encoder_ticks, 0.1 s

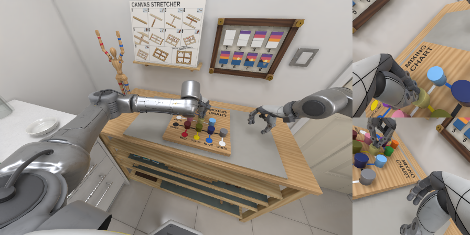R joints 65 72 -61 99 -95 51 -172, 630 -224 116, 2 1 -100, 82 57 2, 50, tips 13 18 134, 26 84 135, 7 84 135, -11 43 71. L joints 67 44 -68 112 43 -72 65, 667 45 82, 3 -1 -100, -94 35 -3, 0, tips 18 -46 134, 26 -54 136, 7 -52 134, -11 -47 61. Torso joints 625. Base. Camera 132 24 531, 71 22 -67, 30 -95 0
2789,2863,1358,3179,969,2631,92,50,13,18,134,26,84,135,7,84,135,-11,43,71,2813,2545,1277,3326,2540,1226,2789,0,18,-46,134,26,-54,136,7,-52,134,-11,-47,61,625,0,0,2048

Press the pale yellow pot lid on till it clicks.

2790,2863,1358,3179,970,2631,91,50,13,18,134,26,85,135,7,84,135,-11,44,71,2820,2544,1279,3328,2550,1217,2789,0,19,-55,130,24,-49,133,7,-50,133,-11,-47,61,624,0,0,2048
